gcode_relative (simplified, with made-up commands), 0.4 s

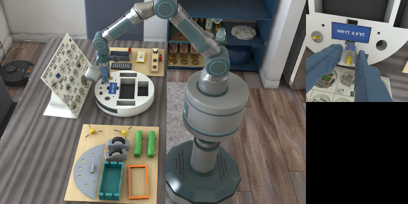R 602 -21 900, -1 0 -100, 14 99 0, 28. Base. Camera 337 1475 2103, 0 -74 -67, -100 -2 2

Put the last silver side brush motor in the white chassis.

G91 G1 X-7.3 Y66.1 Z-22.0 A0.0 B0.0 C-5.0 S17.3
